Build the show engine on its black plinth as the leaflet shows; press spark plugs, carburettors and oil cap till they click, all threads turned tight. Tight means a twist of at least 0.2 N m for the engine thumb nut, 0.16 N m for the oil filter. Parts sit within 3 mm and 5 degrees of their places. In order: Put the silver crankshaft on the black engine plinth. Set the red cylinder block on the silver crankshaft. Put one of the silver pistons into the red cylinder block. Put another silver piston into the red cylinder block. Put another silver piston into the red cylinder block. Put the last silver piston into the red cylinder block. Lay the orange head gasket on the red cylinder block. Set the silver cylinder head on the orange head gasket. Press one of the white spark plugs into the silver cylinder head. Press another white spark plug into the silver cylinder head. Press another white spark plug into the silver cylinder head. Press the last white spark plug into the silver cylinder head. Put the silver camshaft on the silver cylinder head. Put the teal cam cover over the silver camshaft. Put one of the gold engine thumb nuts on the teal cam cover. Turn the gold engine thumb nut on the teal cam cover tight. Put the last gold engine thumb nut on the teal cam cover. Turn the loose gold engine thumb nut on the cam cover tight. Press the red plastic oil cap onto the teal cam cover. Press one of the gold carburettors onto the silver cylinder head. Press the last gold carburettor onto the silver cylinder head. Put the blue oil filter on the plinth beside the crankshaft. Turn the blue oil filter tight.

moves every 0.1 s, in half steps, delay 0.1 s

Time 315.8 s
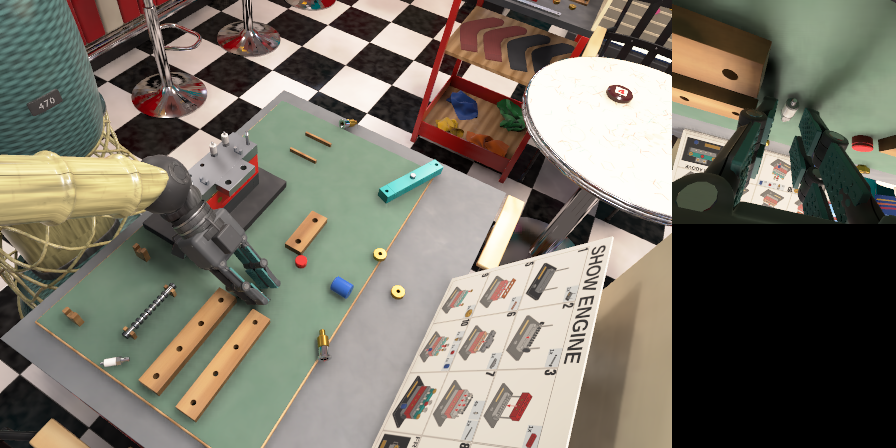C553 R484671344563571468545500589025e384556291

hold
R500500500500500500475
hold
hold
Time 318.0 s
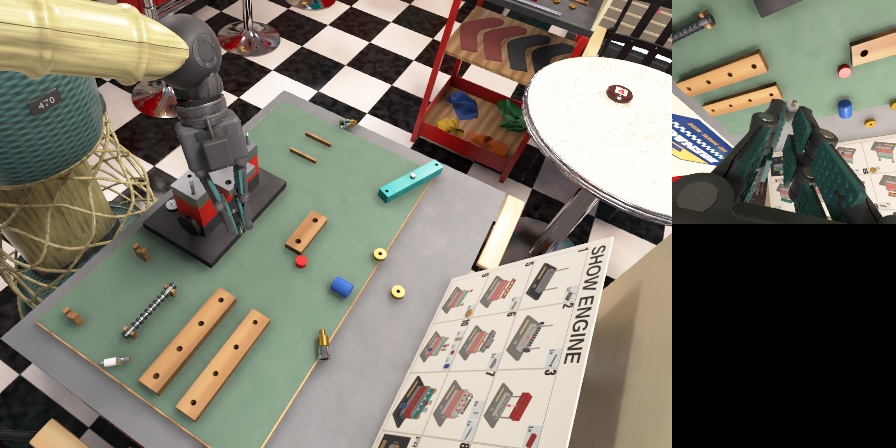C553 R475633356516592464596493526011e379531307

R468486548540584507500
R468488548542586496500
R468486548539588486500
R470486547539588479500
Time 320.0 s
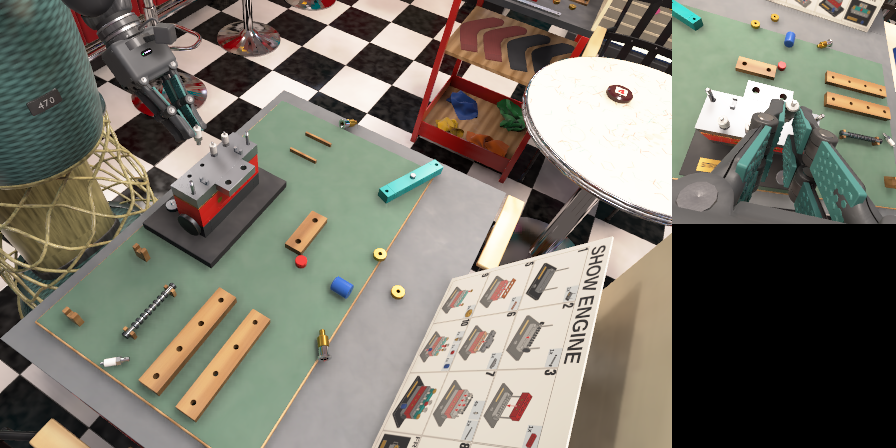C553 R451630393554572457439498421011e364492371

R497560503500510496500e598546454
R500540500e569540447
R498518501e536526463
R498506501e512510486
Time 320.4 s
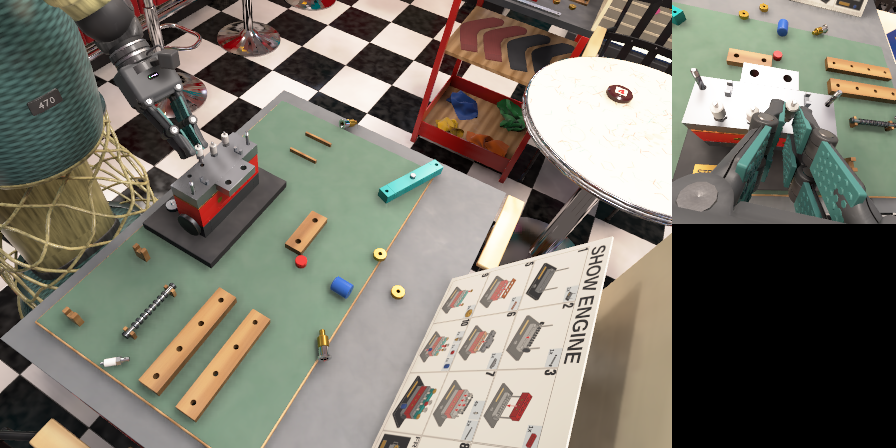C553 R451639393554571454436500423011e379500362

Re501502497
hold
hold
R502504499
R503506501
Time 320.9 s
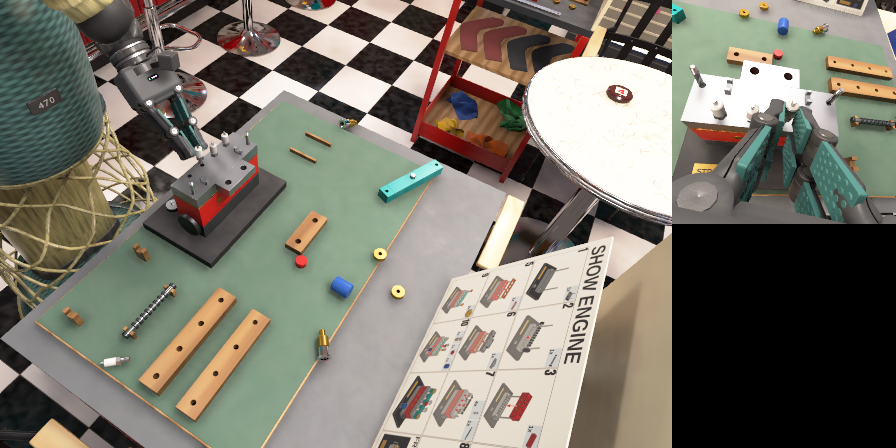C553 R451639393554571455436500423011e380501362

R503510501498502501500
R501514502
R501514502
R500514500
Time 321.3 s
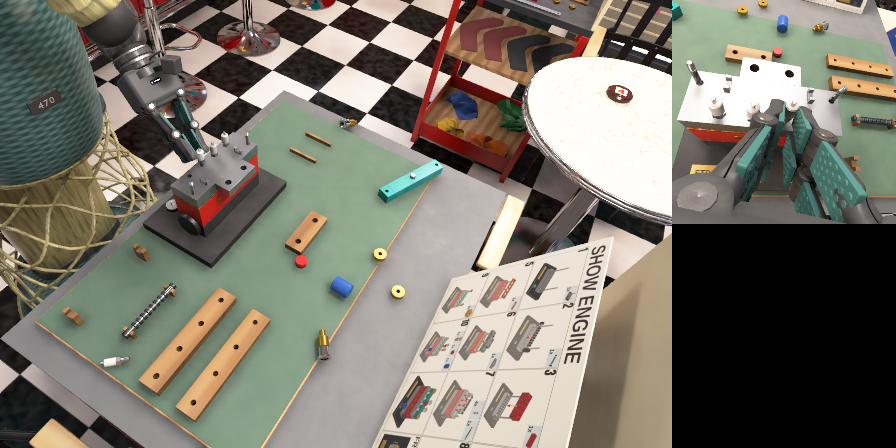C553 R452642393553571453435499424011e383502364

hold
hold
hold
R500504500
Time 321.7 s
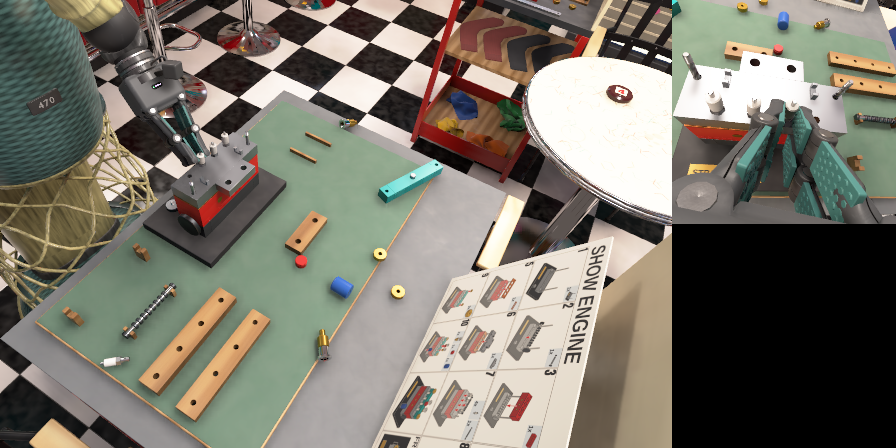C553 R452643393553571453435499424011e384502364

R500510500
R500512500
R500516500
hold
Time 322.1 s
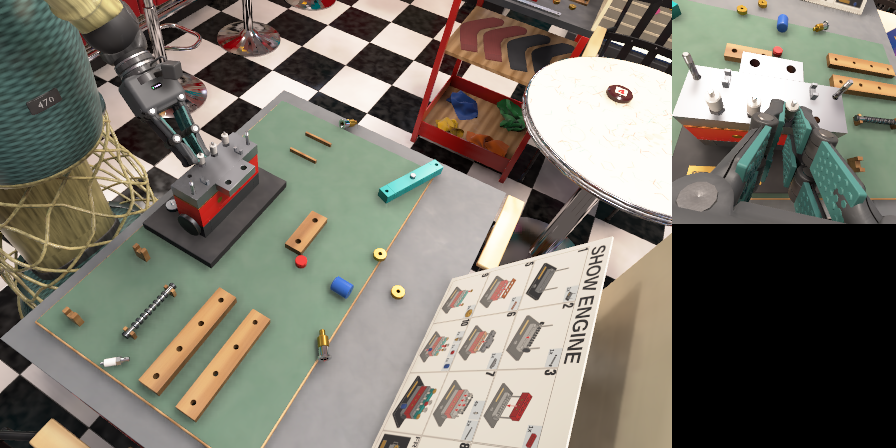C553 R451644393555569452435499424011e385503365

hold
hold
R500508500
R500504500
R500500500
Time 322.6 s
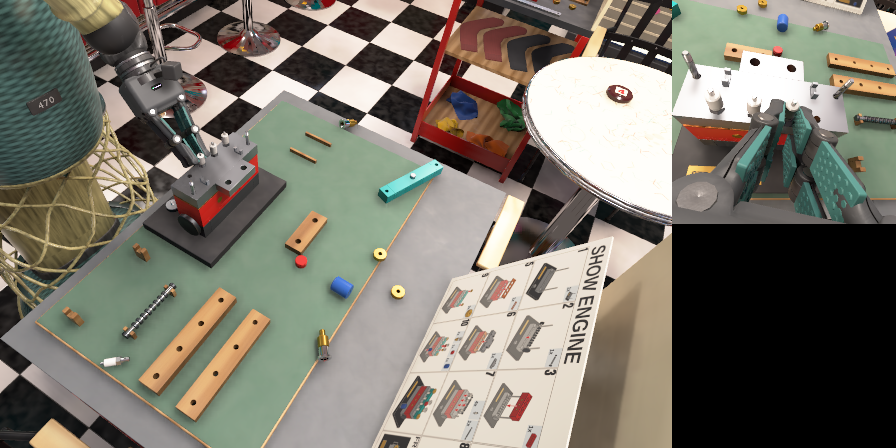C553 R451644393554570453435499424011e385503365

R500496500
hold
R500496500
hold
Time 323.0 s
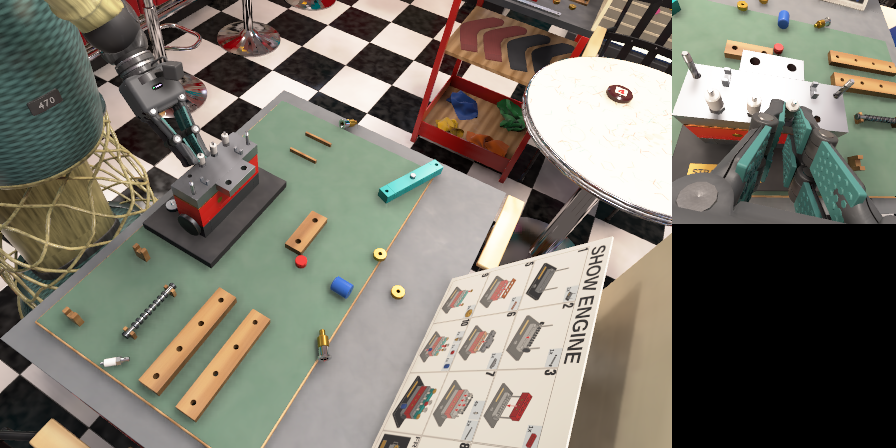C553 R452644393553571454435499424011e384502363

hold
R500500500
R500502500499500498510
R500502500499500498508
R500502500
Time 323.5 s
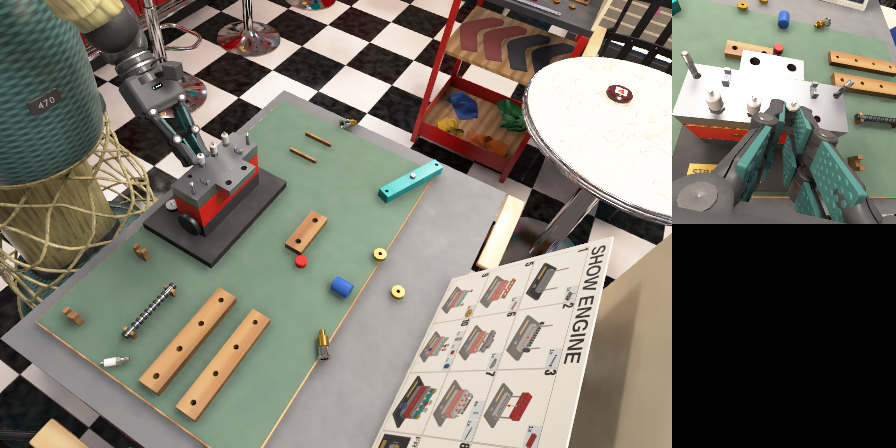C553 R452644393554571454435499424015e385503364

hold
hold
hold
R500482500
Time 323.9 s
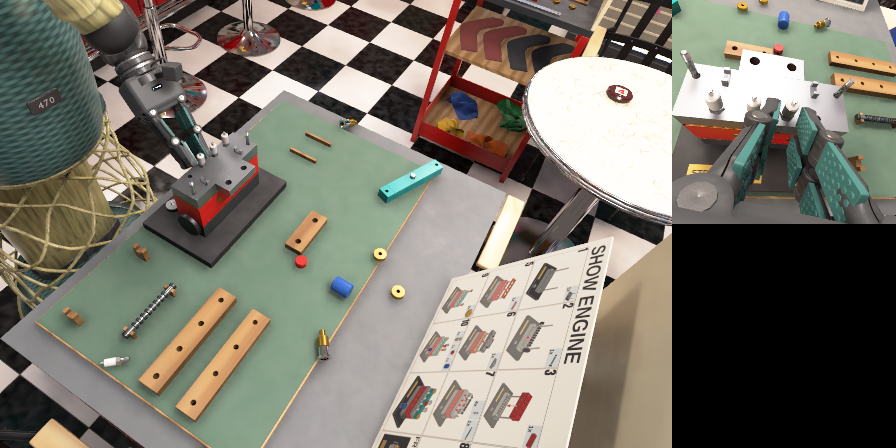C553 R452644393554570454435499424019e385503364

R501464502
R499448503e455486471
R500438500e456496436
R501420497e440492434
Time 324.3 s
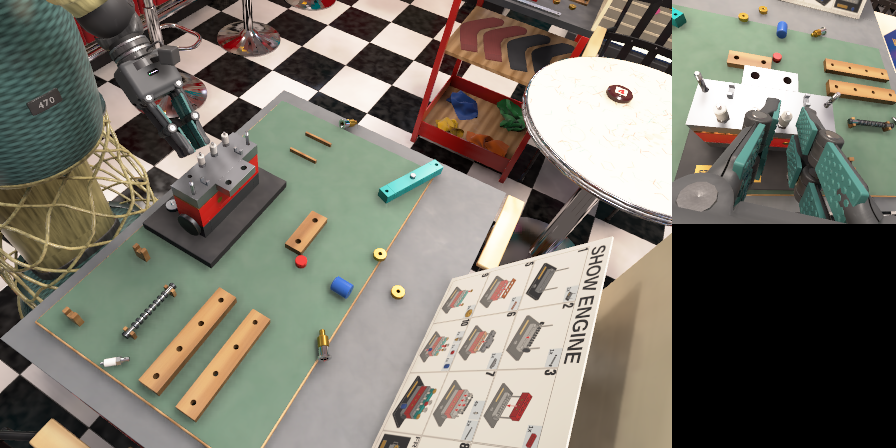C553 R451634394554570454435499424019e376500357

R501404497e436494429
R498398501e441502427
R500410500e445500447
R504438498e461498473
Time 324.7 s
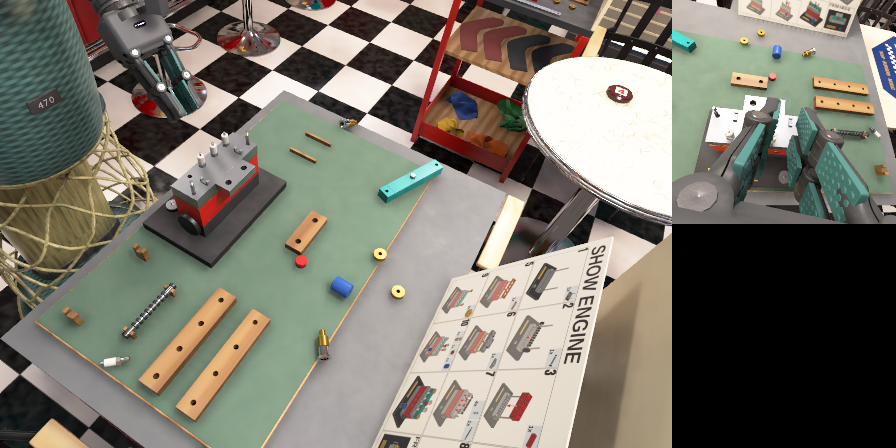C553 R451613393554571454435499424019e363500343

R503460501e485506474
R501480502e500508478
hold
hold
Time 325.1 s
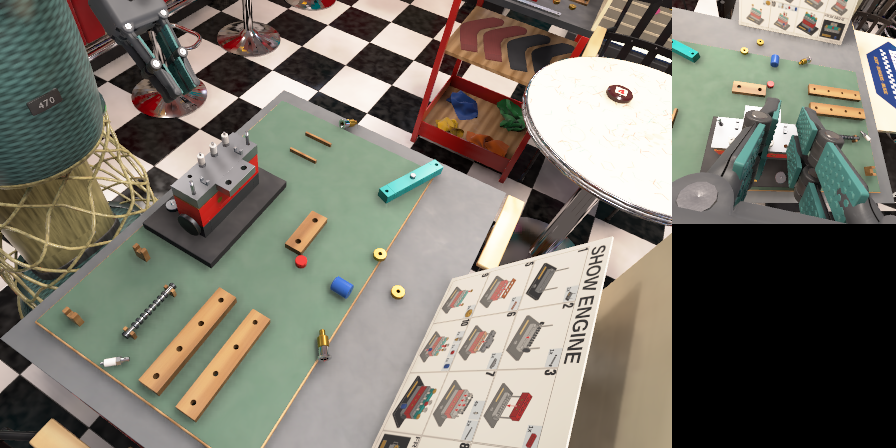C553 R452608393554571454435499424019e361501339

hold
hold
R501502497501500502500
R500504496502502506500
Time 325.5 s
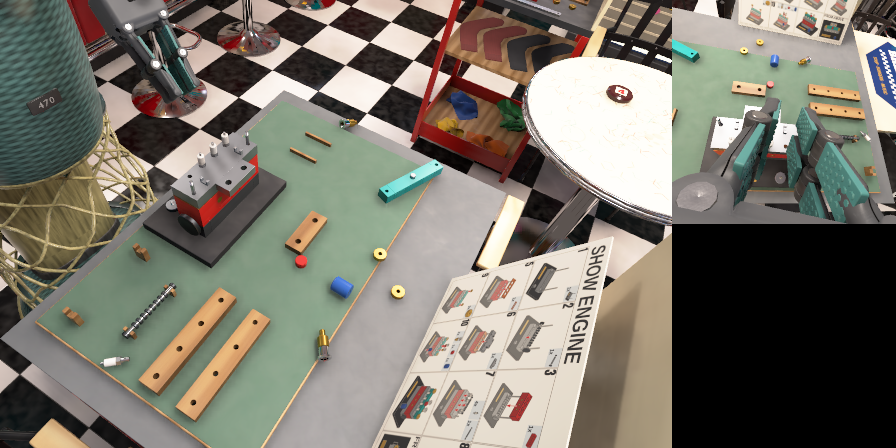C553 R452608393553571454435499424019e361501339

R497506493504504514500e501504493
R495508489507506521500e498504490
R495510489513506525500e499508483
R493512490517506530500e501510478
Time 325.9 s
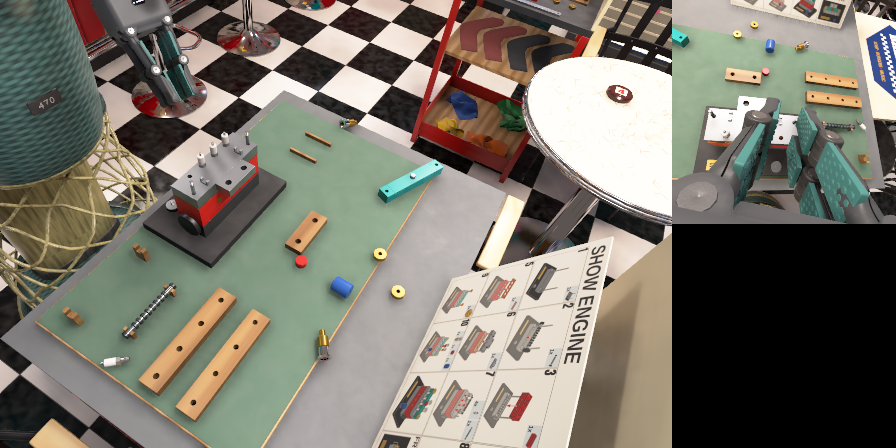C553 R451610391541580456433494426019e361502336

R493510494520506533500e501512478
R494506500525504533500e501514478
R494502507528502531500e501514476
R498498510530500531500e501514476
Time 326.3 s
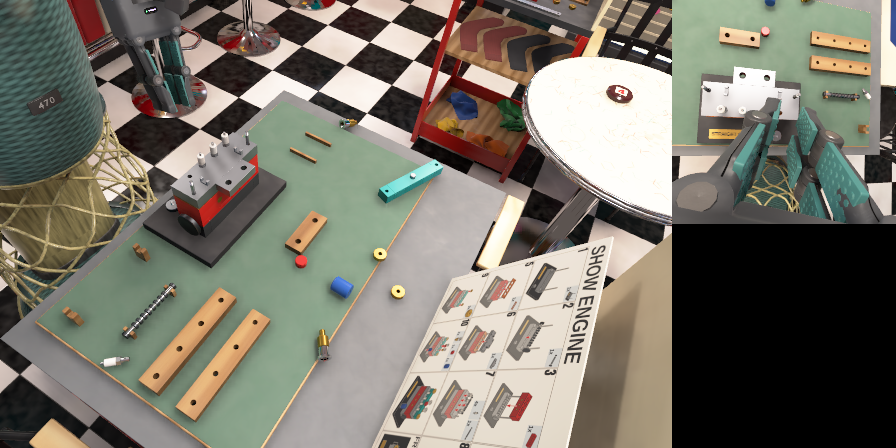C553 R449611391519594470433491427019e361504331

R500494511531498526500e501514476
R504490514531498522500e501512478
R506488515529498516500e500510480
R505490511522498510500e500510485
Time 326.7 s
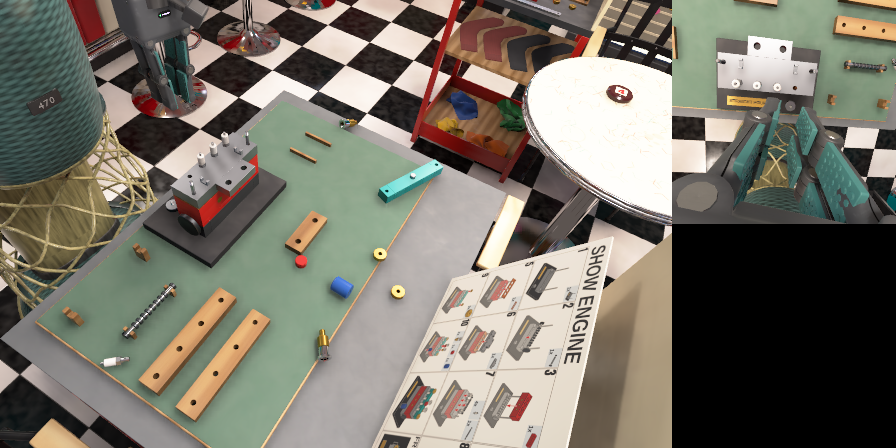C553 R450609393503600492435496424019e361507327

R505492507516498506500e500508489
R504494505509500505500
hold
R499500503500500500500
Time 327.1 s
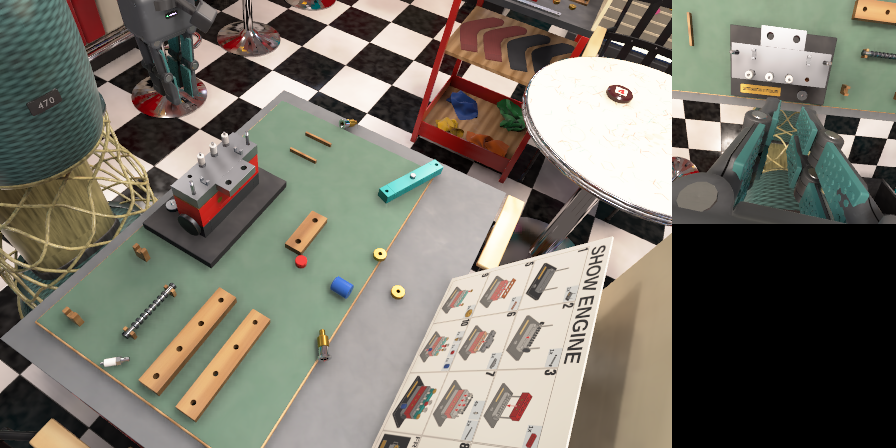C553 R451608394499600500435499424019e361508325

hold
hold
R499484492499498498518
R495476478499492492500
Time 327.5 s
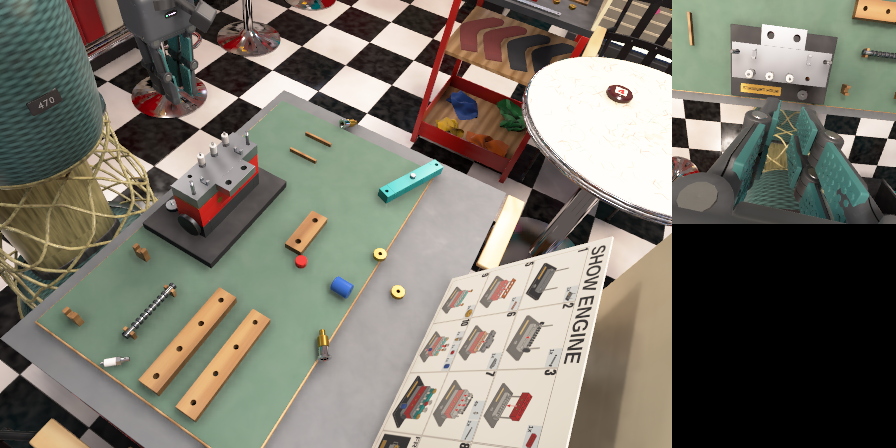C553 R450607394500600499436499423022e360508325

R486500447497484482500
R480538415493476473500
R478558401493472468500
R476562402492470466500
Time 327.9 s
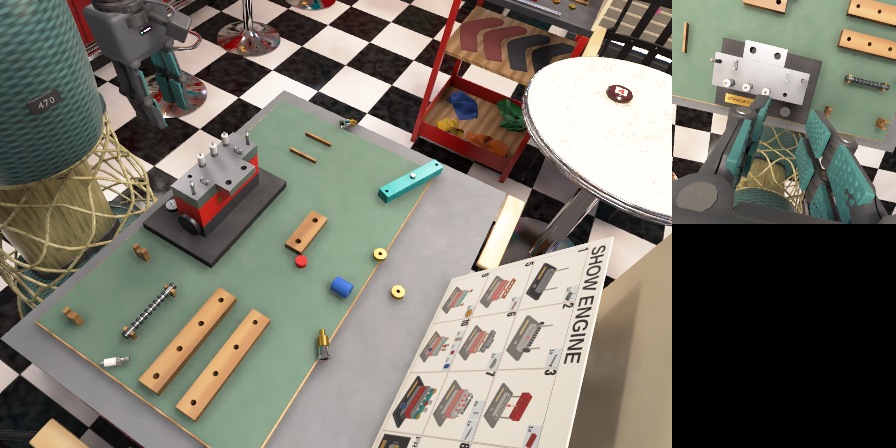C553 R447613378518598497450507414037e346512312

R477562403490470467500
R477562403490470467500
R477562403492470466500
R476562402492472466500
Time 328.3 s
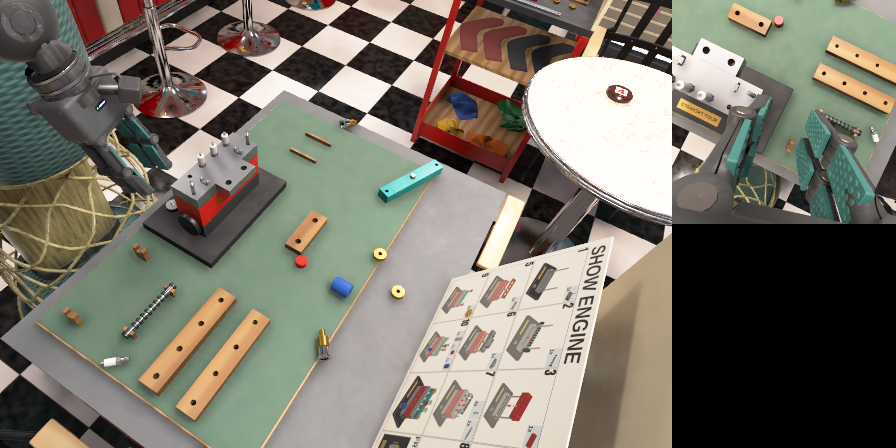C553 R442626357542591499473511404037e326526295

R476558408490474467500
R479556413491474469500e401598435
R480554417492474471500
R480554417492476471500
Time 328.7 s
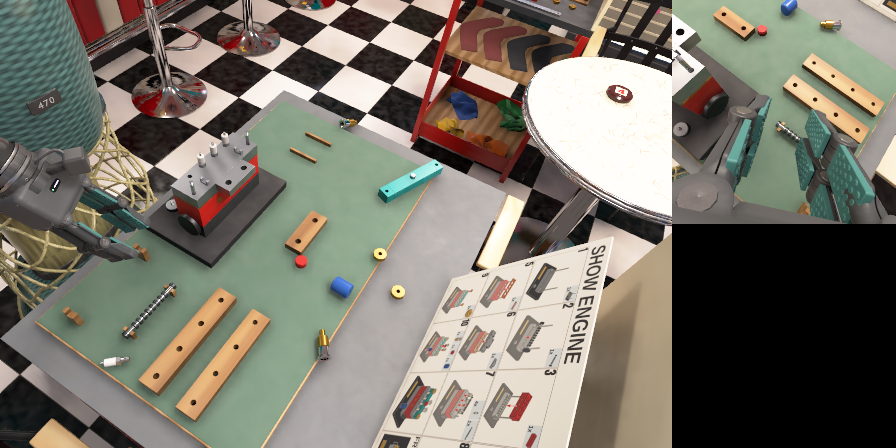C553 R437638337561579504495509401037e305548280

R480554415492476471500
R479556413492474471500
R480556417493474473500
R482560427494478474500
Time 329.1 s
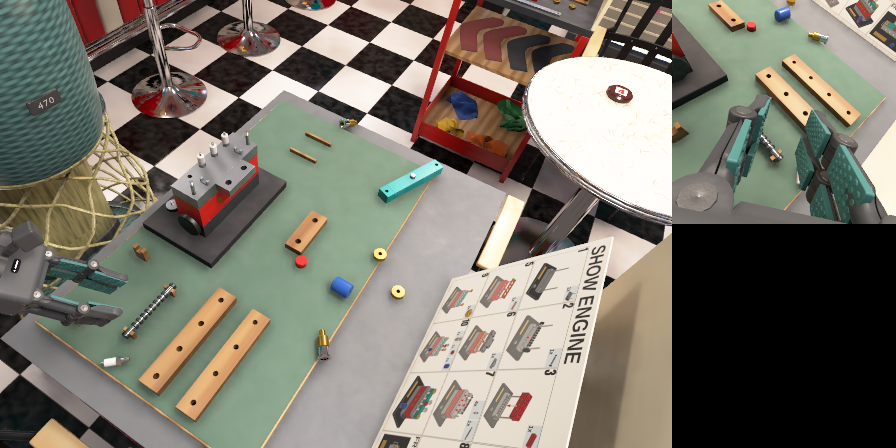C553 R433650319575564514516503401037e282575273

R487560443494484481500
R493548468495492489500
R498532490498498496500
R500516500
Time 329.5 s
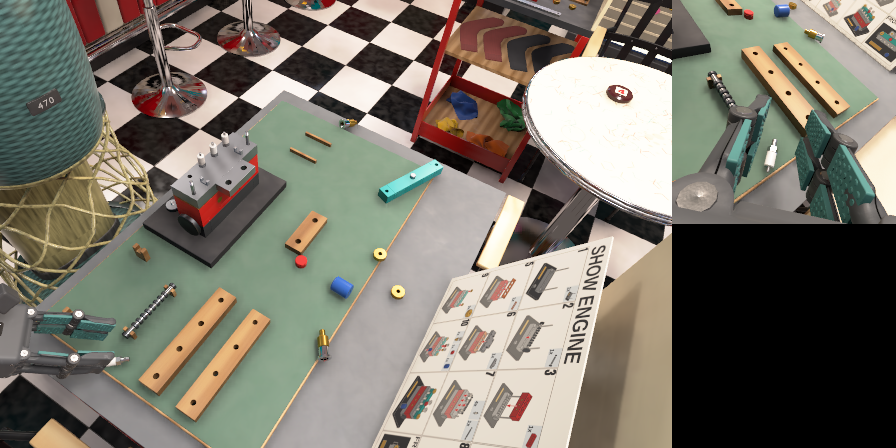C553 R431661311580557519524499403037e275586272

hold
R500498500
hold
R501502502
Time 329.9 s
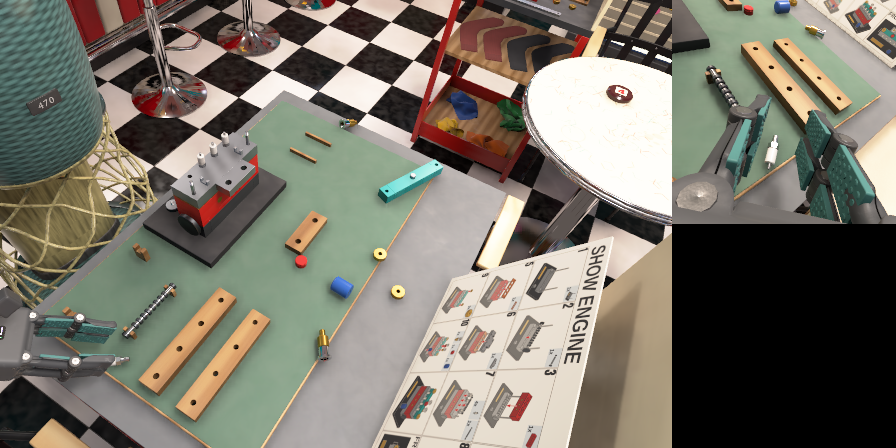C553 R431662311580557519524499403037e275586272

R501514502
R500526500501502502500
R500534500
R500532500
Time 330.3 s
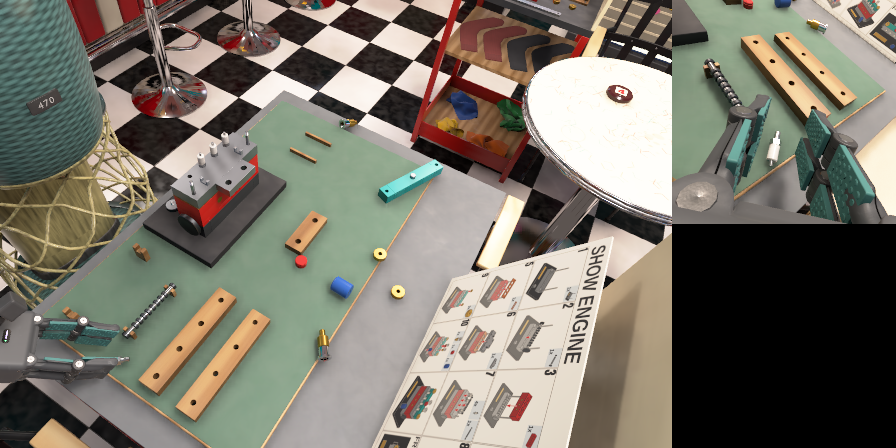C553 R431667311579558518523499403037e277590271

R498524501
R499514503
R501506502
hold
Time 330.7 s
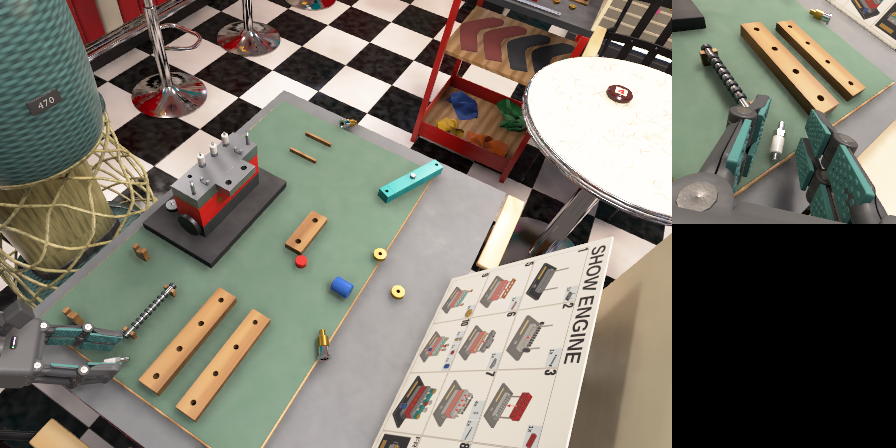C553 R431670311579558518523499403037e277592270

hold
R501498502498500501463
hold
hold
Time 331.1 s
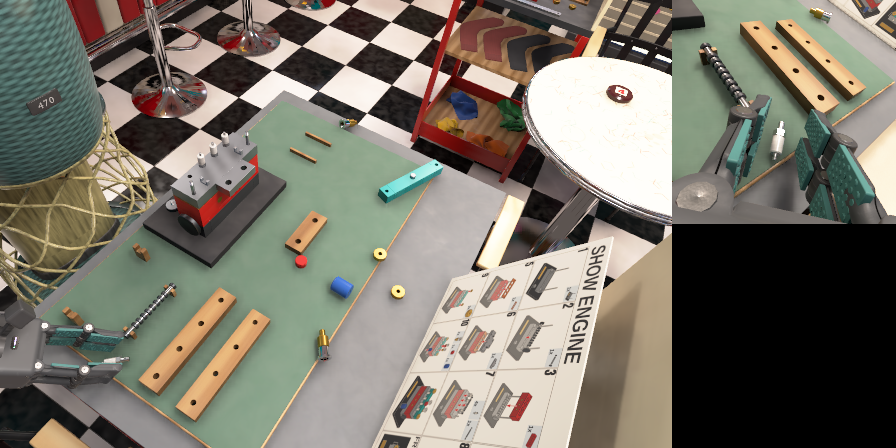C553 R431670311579558518523499403020e277592270

R500500500
hold
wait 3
R501480502
R502460504500498500500
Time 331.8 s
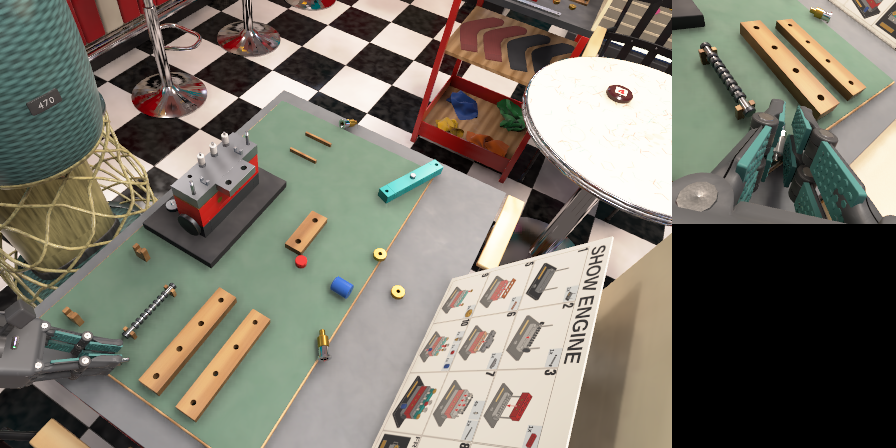C553 R431670311579558518523499403011e277591270

R501444513498492505500e502452510
R504434520493486509500e512430512
R507432527490480513500e522432510
R508446540486470519500e533452501
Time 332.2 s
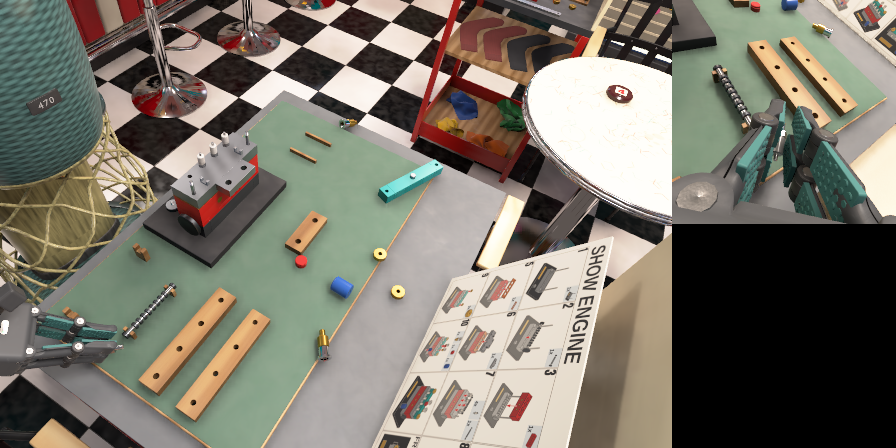C553 R431657313575562521530497405011e279579273

R509458553484460524500e557456496
R511466558484454529500e581440496
R514472568479448533500e609422502
R515476576474442537500
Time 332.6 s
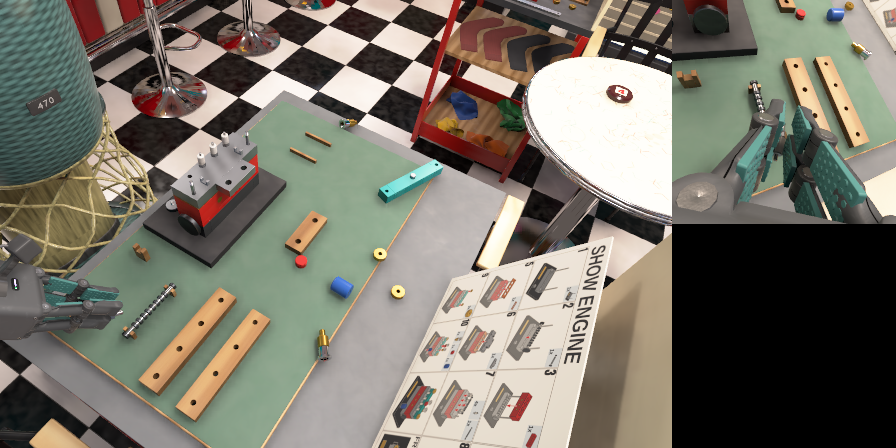C553 R433648324554578532557494418011e295565273

R514480579469438535500
R514480579465436530500
R515480576462438523500e637436531
R517480575458438518500e633464527
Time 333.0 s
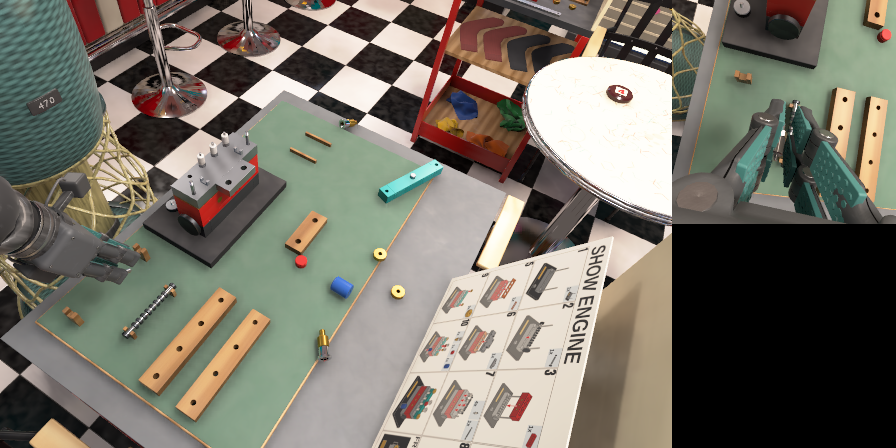C553 R436644341519594527589495454010e325547279

R517480575455436512500e632458540
R519478577454436509500e626432568
R520476583451434503500
R521474587450432495500
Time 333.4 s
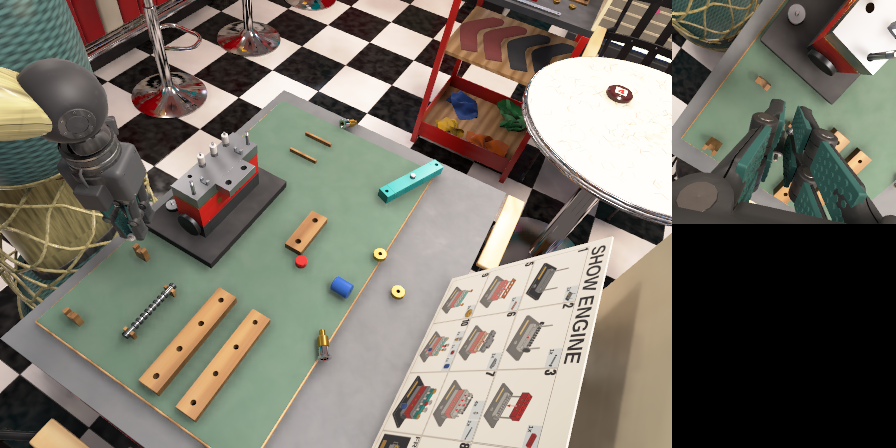C553 R440639357504600499600496502010e352534292

R521474587451430486500
R520474585452430479500
R522478584455430476500
R521494576460438478500
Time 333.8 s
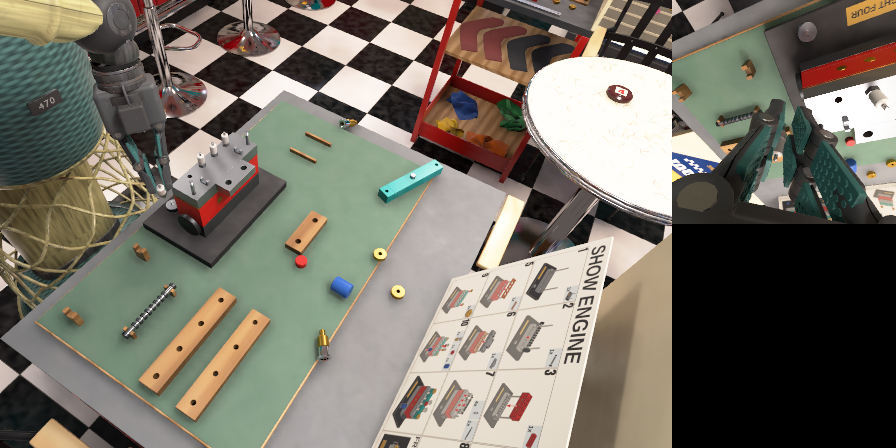C553 R445634376524592469584496554010e367517316

R517512560471450482500
R510524533485472489500
R502526510496490495500
R499516498
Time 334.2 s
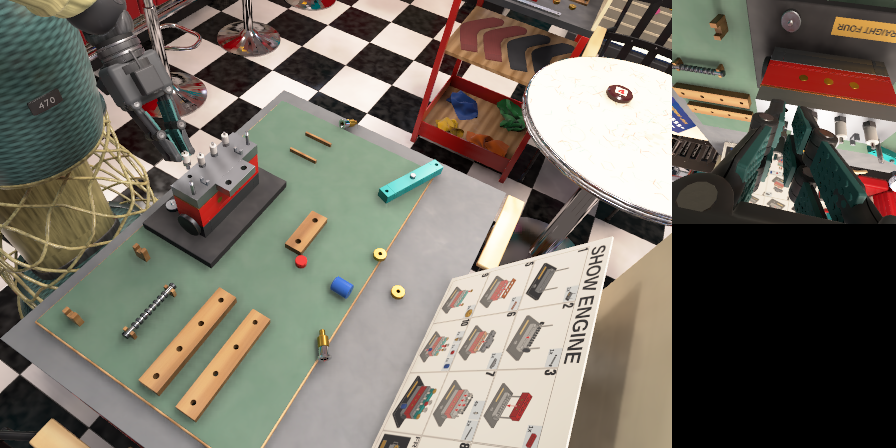C553 R447636387544581462564501577010e376513328

hold
R500500500
hold
R500500500
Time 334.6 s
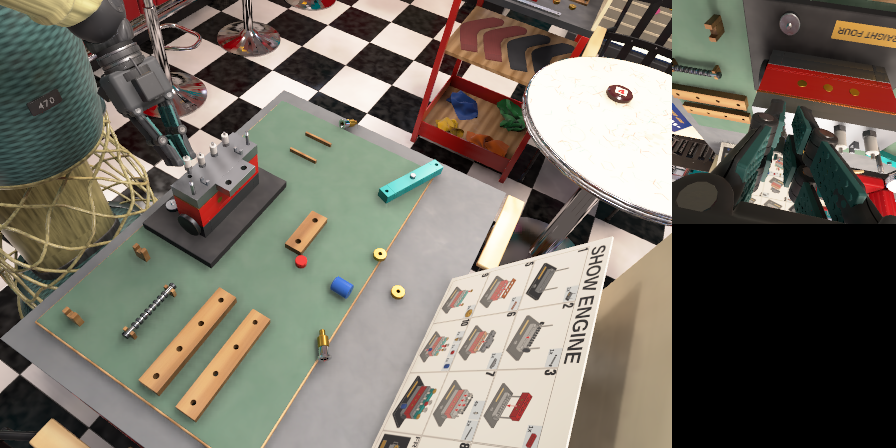C553 R447638387544582463564500577010e376514327

hold
hold
R500500500
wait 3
R499502498504500505500
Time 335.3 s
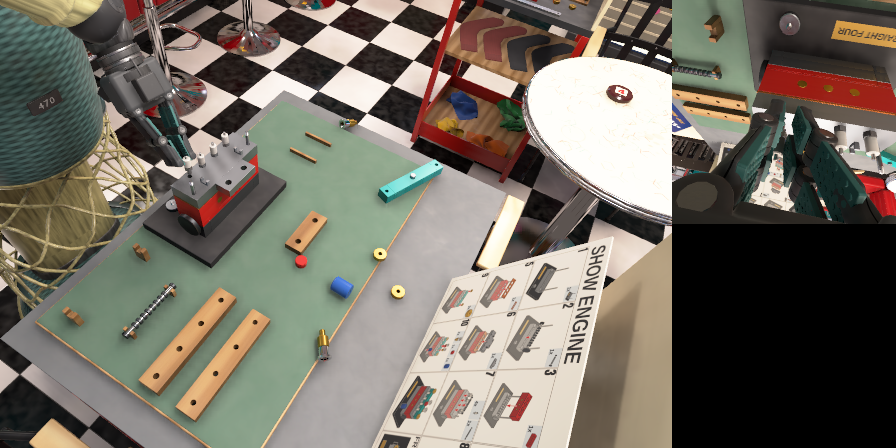C553 R447638387544582463564500577010e376514327

R500504496508500508500
R500510496505500507500
R500514500
R499516503
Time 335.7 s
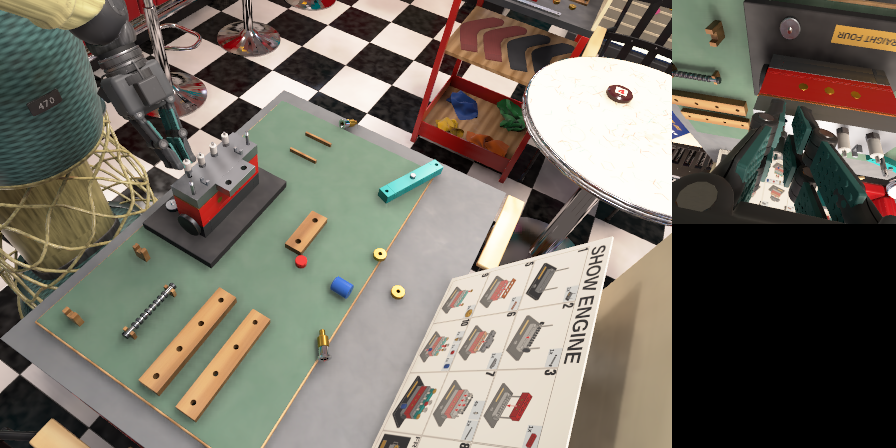C553 R447639386541584465564500577011e376515324

R499520503503500501500
R500520500
hold
hold
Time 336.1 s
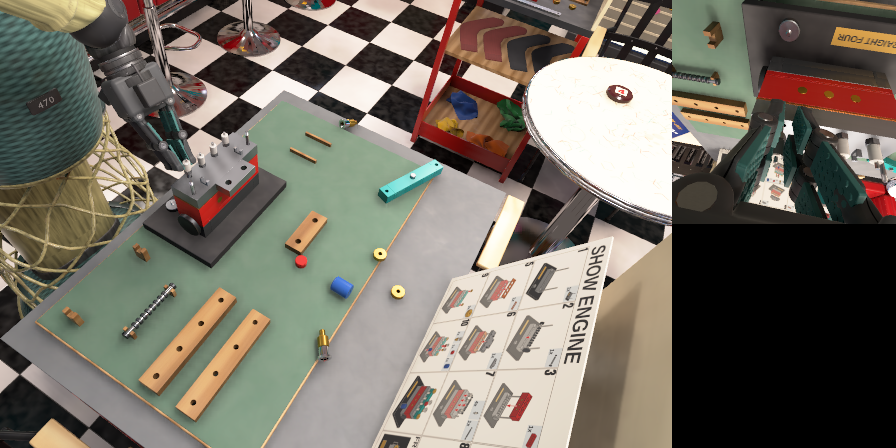C553 R447640386542583465564500577011e377515325

hold
R502508499502500504500
R502502499501500502500
R501496502499500498500
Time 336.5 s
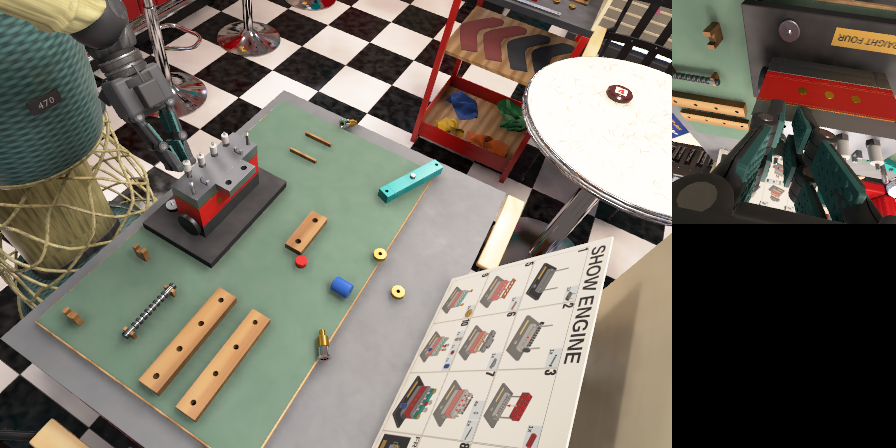C553 R447640386542584464564500577011e377515325

R501488502497500497500
R499482503496500495500
R499484503
R501492502
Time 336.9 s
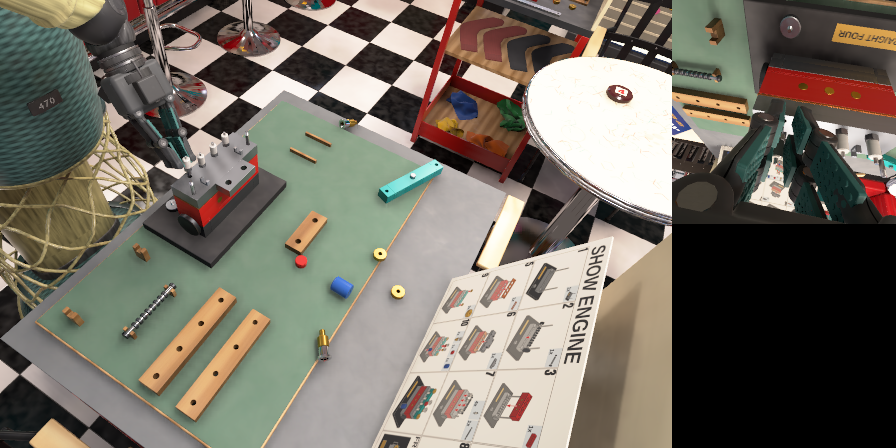C553 R447638387544582463564500577011e375513327

hold
hold
R500500500497500499500
hold
